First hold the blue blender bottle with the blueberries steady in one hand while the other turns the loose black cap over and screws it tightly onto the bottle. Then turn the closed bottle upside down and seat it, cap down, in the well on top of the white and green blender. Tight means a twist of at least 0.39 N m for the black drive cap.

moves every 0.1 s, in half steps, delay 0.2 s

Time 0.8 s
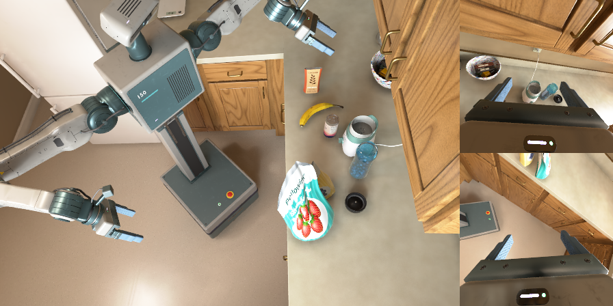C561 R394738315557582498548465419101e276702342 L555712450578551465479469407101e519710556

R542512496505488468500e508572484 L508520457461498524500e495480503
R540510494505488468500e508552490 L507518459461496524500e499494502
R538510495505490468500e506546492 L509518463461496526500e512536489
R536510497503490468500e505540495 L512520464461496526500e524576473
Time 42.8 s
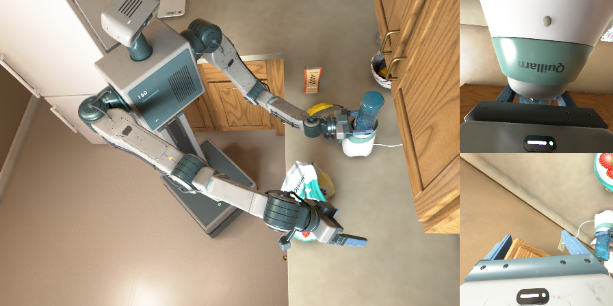C561 R542717302576565500461546580104e435723350 L593785420599486493507500600072e481814491

hold
hold
hold
hold
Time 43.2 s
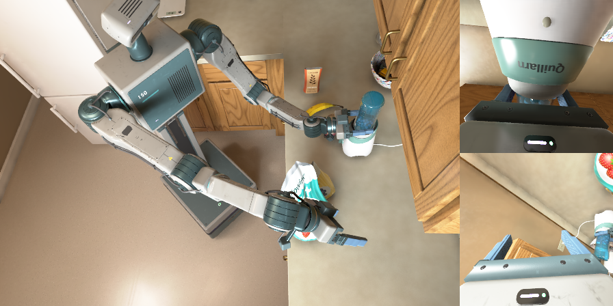C561 R542717302576565500461546580104e435723350 L593786421599487493507500600097e481814491

L492494500
L484494502
L470492503
L448490505
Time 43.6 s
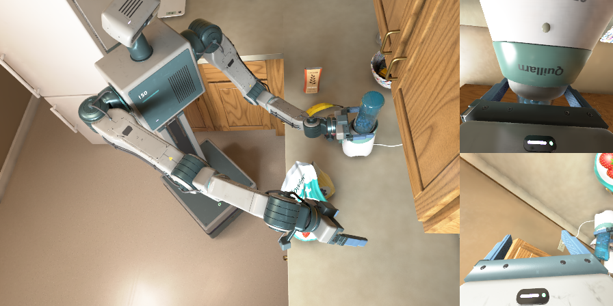C561 R542717302576565500461546580104e435723350 L593786420599486493507500600110e480814491

L425484504
L401474506
L386466507
L391464508
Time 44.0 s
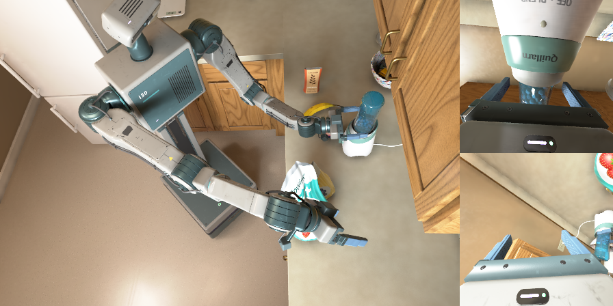C561 R543717302576565500461546580104e435723350 L584785421599487493507500600110e472817493

L405466507
L431472504
L453480503
hold
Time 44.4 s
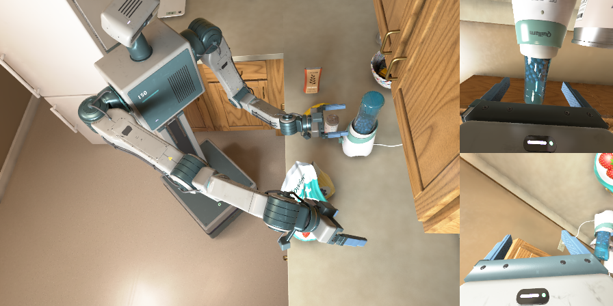C561 R542717302576565500461546580104e435723350 L566779422599487493507500600110e458820492

L488494503
hold
hold
hold
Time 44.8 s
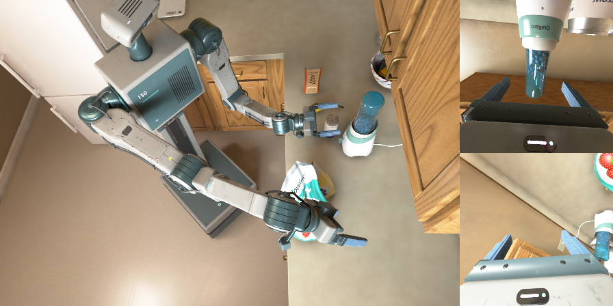C561 R542717302576565500461546580104e435723350 L562778422599487493507500600110e455821491

hold
R496498501
hold
hold
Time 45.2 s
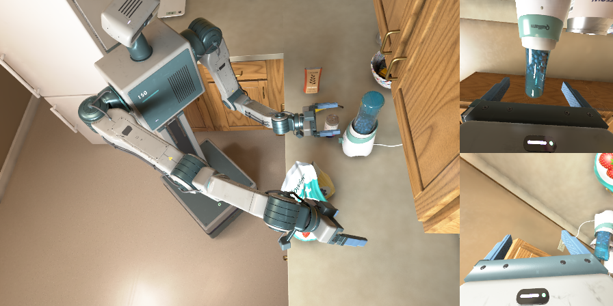C561 R542717302576565500461546580104e435723350 L562778423599486493507500600110e455821491

hold
hold
hold
hold
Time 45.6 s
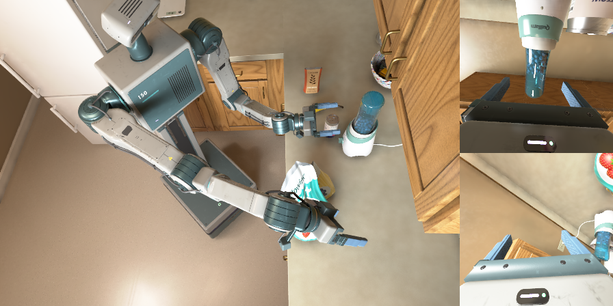C561 R542717302576565500461546580104e435723350 L562778423599486493507500600110e455821491

hold
hold
hold
hold
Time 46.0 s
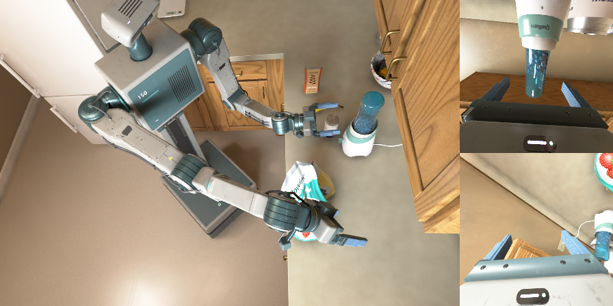C561 R542717302576565500461546580104e435723350 L562778423599486493507500600110e455821491

hold
hold
hold
hold
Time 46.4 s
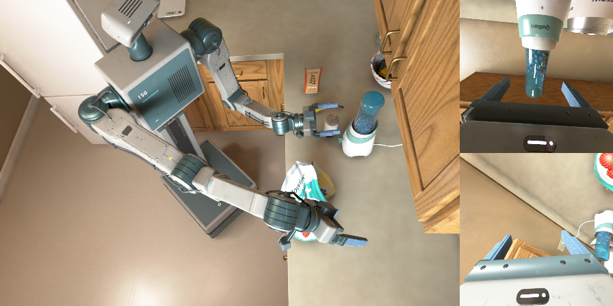C561 R542717302576565500461546580104e435723350 L562778423599486493507500600110e455821491

hold
hold
hold
hold
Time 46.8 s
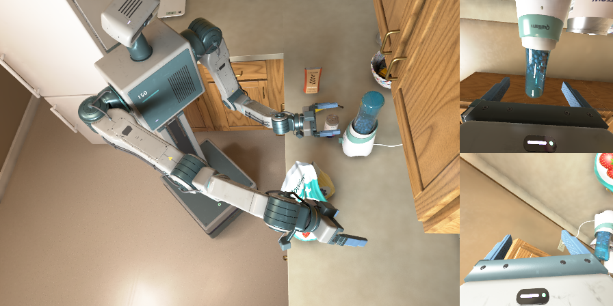C561 R542717302576565500461546580104e435723350 L562778423599486493507500600110e455821491

done
